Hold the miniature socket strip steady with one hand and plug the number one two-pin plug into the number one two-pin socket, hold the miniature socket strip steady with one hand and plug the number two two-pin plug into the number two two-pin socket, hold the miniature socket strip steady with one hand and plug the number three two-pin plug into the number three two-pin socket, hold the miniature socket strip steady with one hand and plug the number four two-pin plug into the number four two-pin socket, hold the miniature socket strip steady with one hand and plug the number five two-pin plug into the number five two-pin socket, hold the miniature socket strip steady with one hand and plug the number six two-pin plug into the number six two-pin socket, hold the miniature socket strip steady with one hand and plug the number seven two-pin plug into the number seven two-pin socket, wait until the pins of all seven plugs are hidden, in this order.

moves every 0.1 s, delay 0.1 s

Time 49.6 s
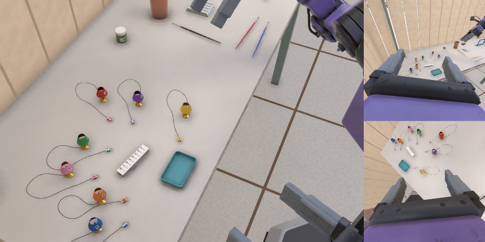C553 R514641430449573455460526588094e598663456 L524613301432507573573520565094e628605209

hold
R500502500 L500502500
R500508500e500509500 L500508500e500509500
R500517500e500518500 L500517500e500518500
R500526500e501526499 L500527500e500526500
R500531500e503529498 L500531500e499530499
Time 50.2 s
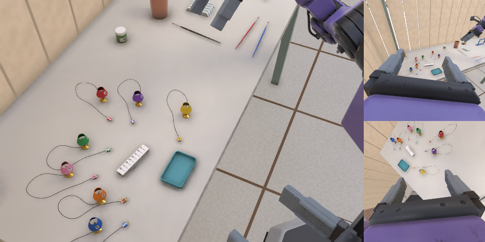C553 R514644430449573455460526588094e599667456 L524616301432507573573520565094e628610209

R500531500e503528498 L500531500e499530499
R500528500e501527499 L500527500e500527500
R500526500e500526500 L500526500e500526500
R500526500e500526500 L500526500e500525500
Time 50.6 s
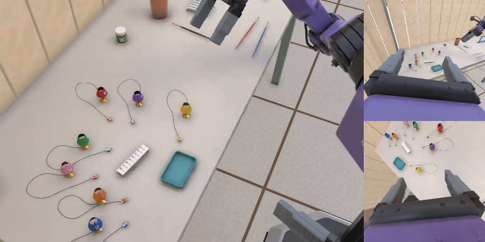C553 R514655430449573455460526588094e599677455 L524627301432507573573520565094e628620209

R500525500e500525501 L500526500e500525500
R500521500e497523503 L500521500e501522501
Re496516503 L500513500
R500505500 L500505500
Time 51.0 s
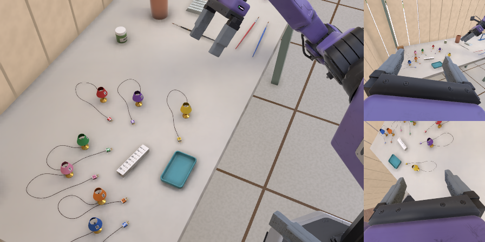C553 R514663430449573455460526588094e599685456 L524635301432507573573520565094e628628209

hold
hold
hold
L499501500
